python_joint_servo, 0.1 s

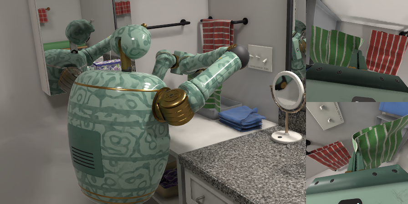R joints 128 18 -107 107 61 -86 42, 635 -14 1131, 95 11 -29, -30 9 -95, 2. L joints 62 -4 -18 108 24 -107 -45, 668 126 1131, 95 0 -30, 30 -8 95, 2. Torso joints 245. Base. Camera -865 -1030 1508, 70 66 -28, 67 -74 -7
right.servo_j([2.238, 0.317, -1.862, 1.864, 1.064, -1.508, 0.734])
right.gripper.move(0.002)
left.servo_j([1.080, -0.074, -0.316, 1.891, 0.411, -1.864, -0.783])
left.gripper.move(0.002)
torso.move(0.245)
base.move(0.000, 0.000, 0.000)

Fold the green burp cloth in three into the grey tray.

right.servo_j([2.238, 0.319, -1.862, 1.867, 1.063, -1.510, 0.735])
right.gripper.move(0.000)
left.servo_j([1.079, -0.076, -0.317, 1.893, 0.410, -1.866, -0.783])
left.gripper.move(0.005)
base.move(0.009, 0.000, 0.019)
